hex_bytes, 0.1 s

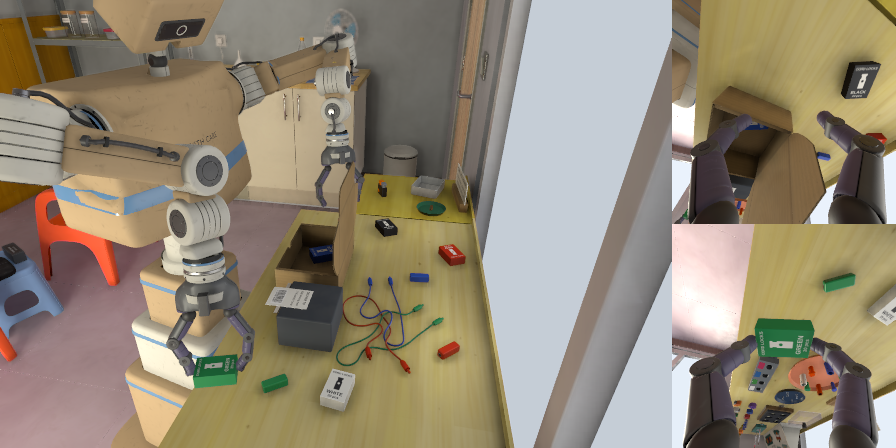R -188 520 499, 3 97 -23, 99 0 13, 58, tips 0 -38 146, 0 37 146. L 12 509 1081, 5 98 -17, 95 1 31, 77, tips 0 47 146, 0 -47 147. Base. Camera 633, 0 48 88, 100 0 0

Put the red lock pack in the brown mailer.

8038027FE800800800A7D8008008008008008008288CA83880276F803639800800800800800800800800800
